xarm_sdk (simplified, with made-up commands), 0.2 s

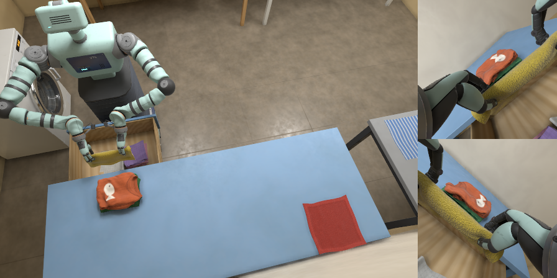R 542 -87 881, 21 12 -97, 98 0 21, 11, tips 13 29 104, 18 52 105, 4 54 104. L 541 74 881, 21 -12 -97, -98 0 -21, 10, tips 14 -29 104, 17 -52 105, 4 -53 105. Base. Camera 1151 415 2147, -42 9 -90, 21 98 0
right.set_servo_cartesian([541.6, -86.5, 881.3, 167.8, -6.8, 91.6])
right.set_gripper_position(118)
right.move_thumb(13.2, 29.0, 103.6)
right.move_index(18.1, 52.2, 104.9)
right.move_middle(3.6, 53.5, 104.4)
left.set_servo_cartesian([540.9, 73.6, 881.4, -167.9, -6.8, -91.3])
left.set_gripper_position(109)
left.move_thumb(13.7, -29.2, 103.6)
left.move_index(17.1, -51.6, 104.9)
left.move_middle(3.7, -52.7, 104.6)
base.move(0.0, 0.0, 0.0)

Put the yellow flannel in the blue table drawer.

right.set_servo_cartesian([529.1, -86.9, 861.2, 169.1, -6.8, 91.8])
right.set_gripper_position(0)
right.move_thumb(13.3, 36.3, 101.4)
right.move_index(17.4, 47.0, 103.6)
right.move_middle(3.7, 51.1, 103.4)
left.set_servo_cartesian([528.2, 73.6, 861.1, -169.2, -6.8, -91.2])
left.set_gripper_position(5)
left.move_thumb(13.8, -36.6, 101.5)
left.move_index(17.3, -46.4, 103.6)
left.move_middle(3.8, -50.6, 103.8)
